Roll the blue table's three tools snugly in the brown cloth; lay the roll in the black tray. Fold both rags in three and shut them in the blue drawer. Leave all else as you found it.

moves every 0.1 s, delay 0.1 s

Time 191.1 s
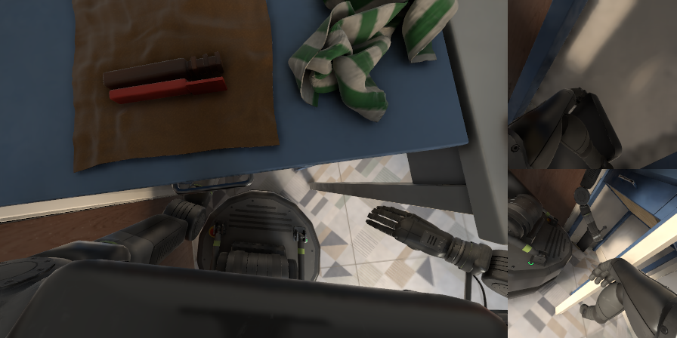C585 R589634217481598509413479545050t515514624i521579625m504579625r487579622l473582610e634519220 L413668299431524568570502571096t515526616i521383617m505384620r488385618l471390598e447619222 E505555

hold
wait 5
L497499502500498499500
L494499504500496499500
L493499502500496499500
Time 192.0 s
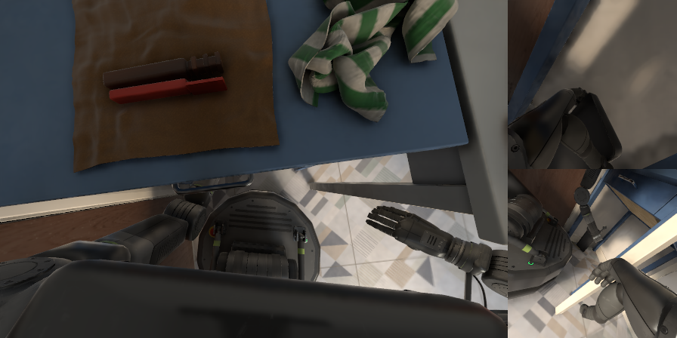C585 R589634217481598509413479545050t515514624i521579625m504579625r487579622l473582610e634519220 L412668299430524567569501572096t515526616i521383617m505384620r488385618l471390598e447619223 E505555

L493499497500497500500
L493499494500498500500
L493499494500497500500
L493499494t498483506i500522507
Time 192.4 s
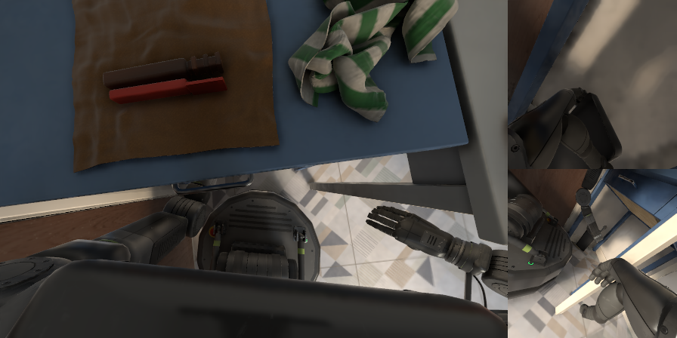C585 R589634217481598509413479545050t515514624i521579625m504579625r487579622l473582610e634519220 L410668298427524564566501575096t515526616i521383617m504384620r488385618l471390598e447619224 E505555

L494499494500497500500
L497499494500497500500
L502499495500496500500
L505499495500496500500e502500505
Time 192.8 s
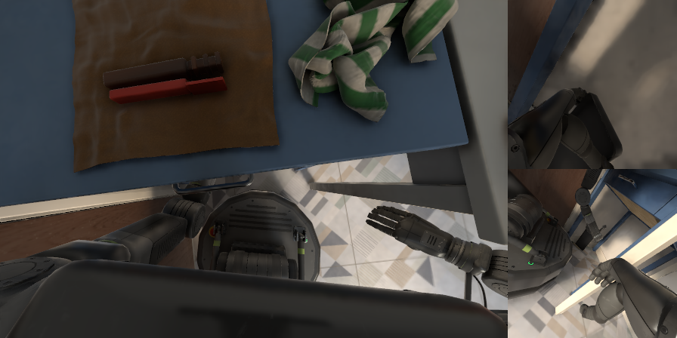C585 R589634217481598509413479545050t515514624i521579625m504579625r487579622l473582610e634519220 L407668296425525561563501578096t516526616i521383617m505385620r488385618l471390598e447619224 E505555

L506499495500495500500e501499506
L506499495500495500500e500499506
L506499495500495499500e501499506
L505499494500496500500e500499505
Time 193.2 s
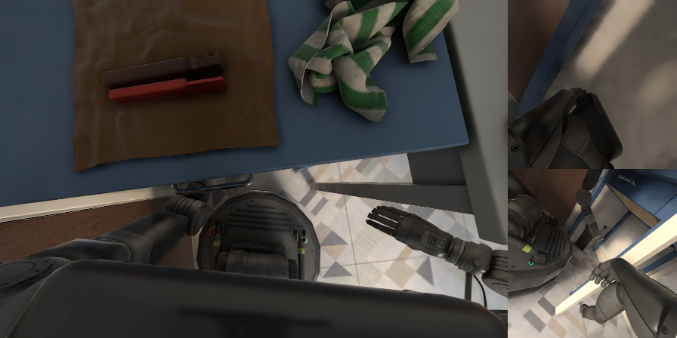C585 R589634217481598509413479545050t515514624i521579625m504579625r487579622l473582610e634518220 L409668294421525556558502581096t516526616i521383617m505385620r488385618l471390598e447619226 E505555

L505499494500496500500e500499504
L508498494e501500502
L510498493e501500499
L512499492t496482506r501511503e501500497
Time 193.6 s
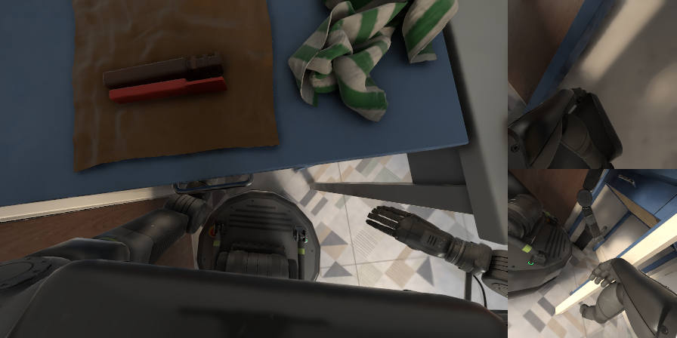C585 R589634217481598509413479545050t515514624i521579625m504579625r487579622l473582610e634519220 L412668291418525552554502584096t516526616i521383617m505385620r488385618l471390598e447618227 E505555

L512499491e501500497
L513499491e501501497
L512499492t495483506r501513504e501501497
L512499492e501501497
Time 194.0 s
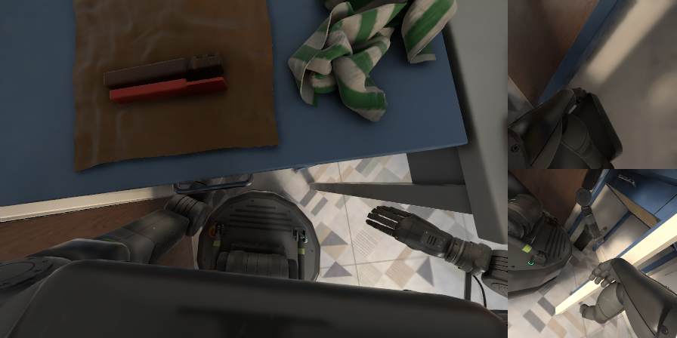C585 R589634217481598509413479545050t515514624i521579625m504579625r487579622l473582610e634519220 L417668288418525552554502584096t516526616i521383617m505384620r488385617l471390598e448619225 E505555

L512499492e501501498
L512498491e501500498
L512499491e501500498
L513498492e502500499
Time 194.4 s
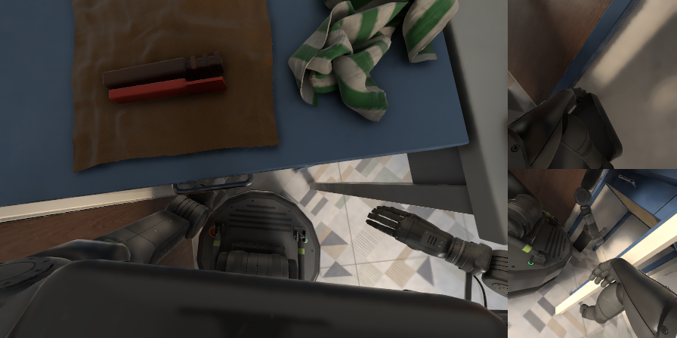C585 R589634217481598509413479545050t515514624i521579625m504579625r487579622l473582610e634518220 L422668285418525552554502584096t516526616i521383617m505385620r488385617l471390598e448619224 E505555

L512499492e502500499
L507499495e502500500
Le501500500
hold
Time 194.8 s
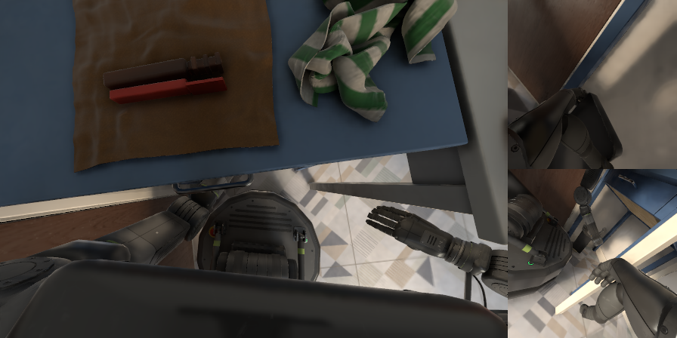C585 R589634217481598509413479545050t515514624i521579625m504579625r487579622l473582610e634519220 L426668282418525552554502584096t516526616i521383617m505385620r488385617l471390598e448619223 E505555

L500499500
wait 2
B499499500
B498497500
B497496500
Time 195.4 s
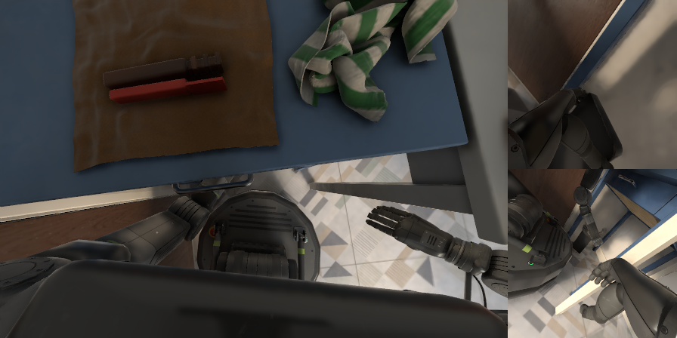C585 R589634217481598509413479545050t515514624i521579625m504579625r487579622l473582610e634519220 L426668282418525552554502584096t516526616i521383617m505385620r488385617l471390598e449619223 E505555

B497495500
B496494500
B495492500
B494491500
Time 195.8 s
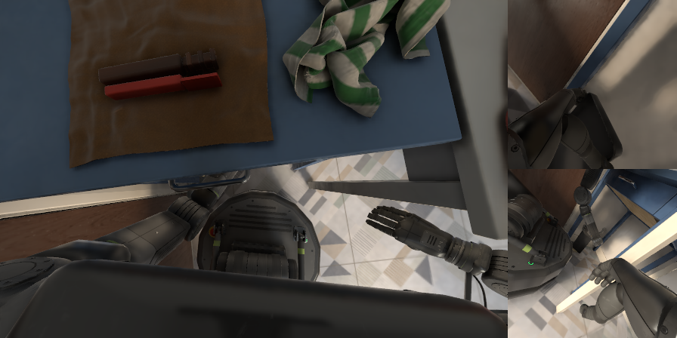C585 R589634217481598509413479545050t515514624i521579625m504579625r487579622l473582610e634519220 L426668282418525552554502584096t516526616i521383617m505385620r488385618l471390598e449619223 E505555

B493490500
B492489500
B492488500
B492487500
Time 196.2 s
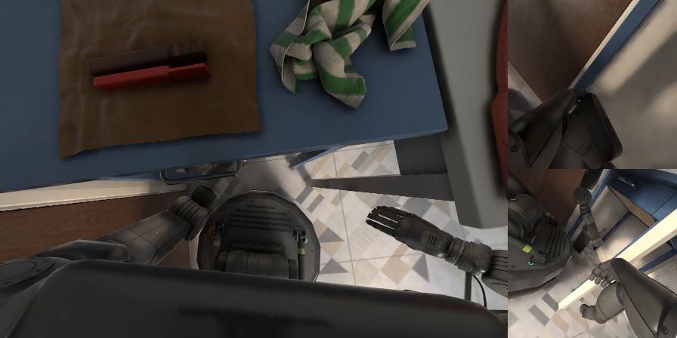C585 R589634217481598509413479545050t515514624i521579625m504579625r487579622l473582610e634519220 L426668282418525552554502584096t516526616i521383617m505385620r488385617l471390598e449619223 E505555

B491487500
B491487500
B490486500
B490485500
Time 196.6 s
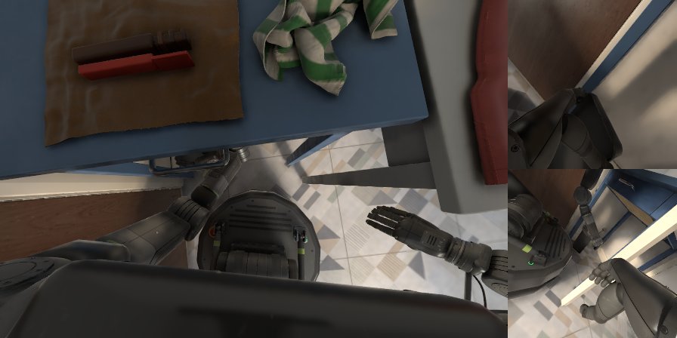C585 R589634217481598509413479545050t515514624i521579625m504579625r487579622l473582610e634519220 L426668282418525552554502584096t516526616i521383617m505385620r488385617l471390598e448619223 E505555

B490485500
B491486499
B490486500
B490485500
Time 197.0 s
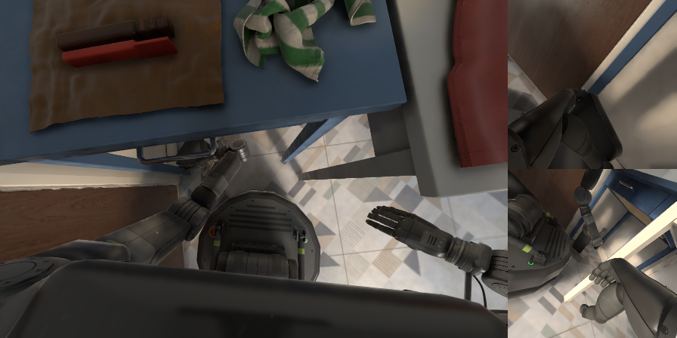C585 R589634217481598509413479545050t515514624i521579625m504579625r487579622l473582610e634519220 L426668282418525552554502584096t516526616i521383617m505385620r488385618l471390598e448619223 E505555

B491486500
Lt494482506r501512504 B491486499
B491487500
B492488500
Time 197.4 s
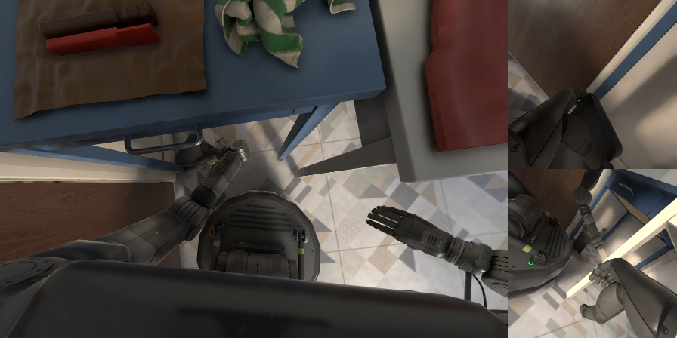C585 R588634217481598509413479545050t515514624i521579625m504579625r487579622l473582610e634519220 L426668282418525552554502584096t515526616i521383617m505385620r488385617l471390598e448619223 E505555

B493489500
B493490500
B493491500
B494492500
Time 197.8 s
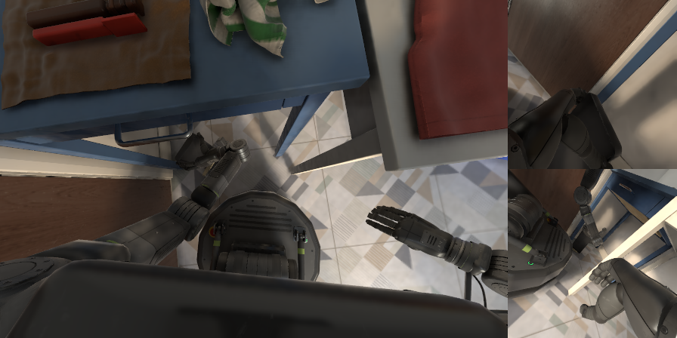C585 R589634217481598509413479545050t515514624i521579625m504579625r487579622l473582610e634519220 L426668282418525552554502584096t514526616i521383617m505384620r488385617l471390598e448619223 E505555

B495493500
B496494500
B497495500
hold
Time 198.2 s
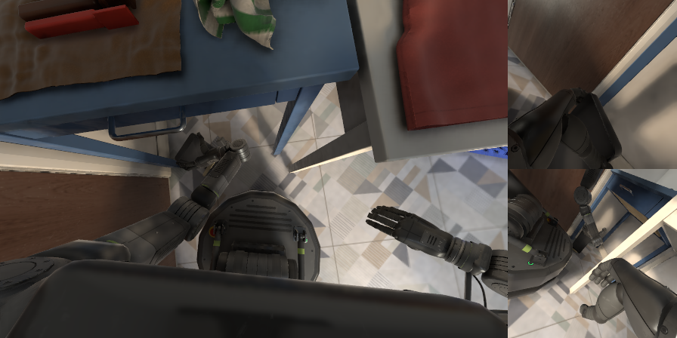C585 R588634217481598509413479545050t515514624i521579625m504579625r487579622l473582610e634519220 L426668282418525552554502584096t514526616i521383617m505384620r488385617l471390598e448619223 E505555

Lt497483506 B499498500
hold
hold
hold
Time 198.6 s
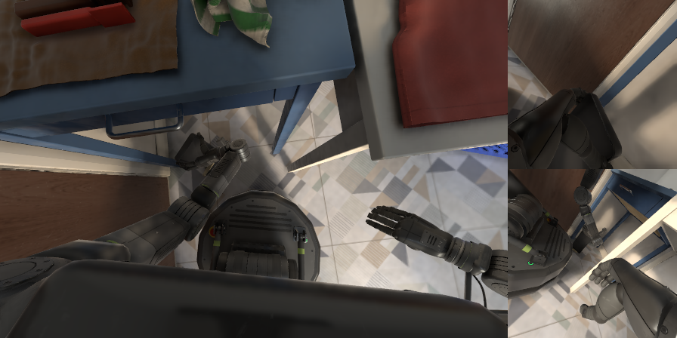C585 R589634217481598509413479545050t515514624i521579625m504579625r487579622l473582610e634519220 L426668282418525552554502584096t515526616i521383617m505384620r488385617l471390598e449619223 E505555

hold
L501499497500503500500
L502499494500506500500
L503499492500507500500
L503498493501507500500
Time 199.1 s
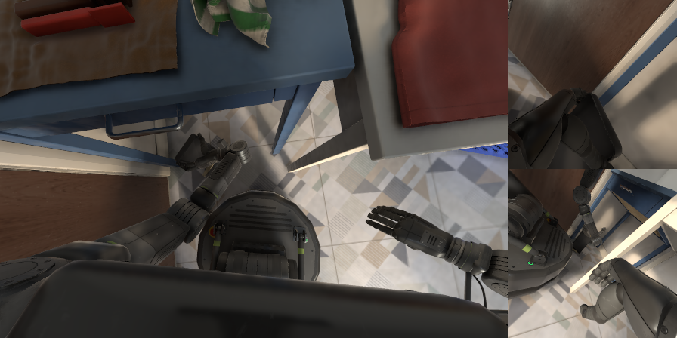C585 R589634217481598509413479545050t515514624i521579625m504579625r487579622l473582610e634519220 L427668282420525555557502582096t515526616i521383617m505384620r488385617l471390598e448619221 E505555

L503499493501508500500
L503499493501508500500
L504499493500508500500
L503499493500507500500
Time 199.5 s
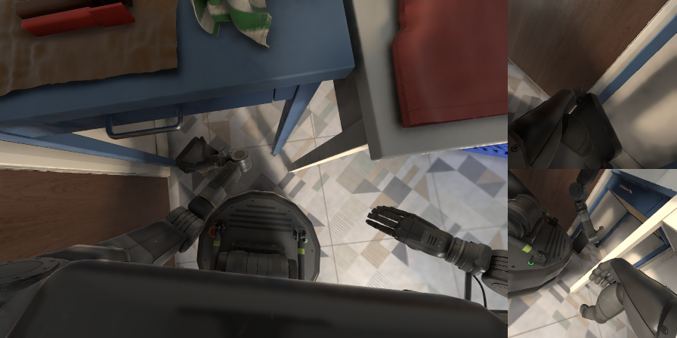C585 R589634217481598509413479545050t515514624i521579625m504579625r487579622l473582610e634519220 L428668279426524563565501576096t515526616i521383617m505384620r488385617l471390598e445619215 E505555

L503499493500507500500
L503499493500508500500
L503499493500508500500
L501499493500508500500
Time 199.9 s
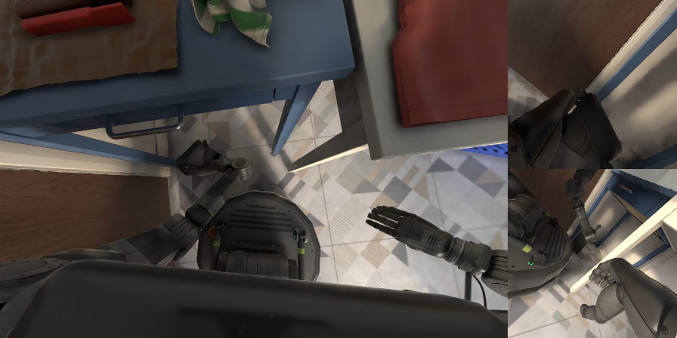C585 R589634217481598509413479545050t515514624i521579625m504579625r487579622l473582610e634519220 L430668277433524570572501569096t515526616i521383617m505384620r488385617l471390598e442619210 E505555

L501499494501508500500
L501499493500509500500
L501499493500509500500e486498490
L501499493500509500500e485497491
